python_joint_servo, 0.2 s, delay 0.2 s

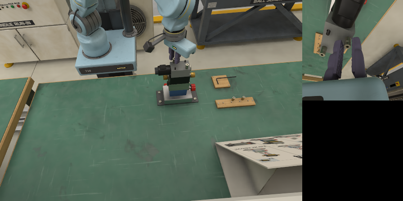R joints -50 24 -4 96 -17 70 -101, 401 371 217, 0 1 -100, -80 -60 -1, 15. Torso joints 473. Base. Camera 873 287 654, -56 -1 -83, 6 100 -5
arm.servo_j([-0.878, 0.426, -0.073, 1.668, -0.296, 1.224, -1.767])
arm.gripper.move(0.015)
torso.move(0.473)
base.move(0.000, 0.000, 0.000)

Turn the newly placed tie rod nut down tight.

arm.servo_j([-0.730, 0.431, 0.116, 1.661, -0.388, 1.229, -2.455])
arm.gripper.move(0.000)
